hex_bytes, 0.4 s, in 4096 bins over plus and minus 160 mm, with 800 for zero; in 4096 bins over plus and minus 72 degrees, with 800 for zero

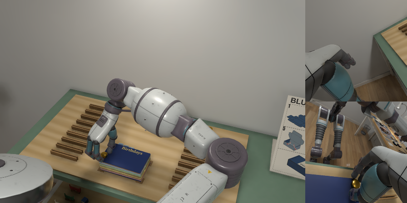R -176 900 862, 0 100 1, -73 0 -69, 27, tips 21 34 153, 33 82 155, 9 81 154. L -709 742 991, 0 100 0, -21 0 -98, 119, tips 21 13 152, 30 -130 154, 6 -130 154. Base. Camera 985, 0 61 80, 100 -1 0

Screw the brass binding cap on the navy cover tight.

7ED8027F48037FF30DC52800800800800800800800800800800800800800800800000800800800800800800800800800800800800
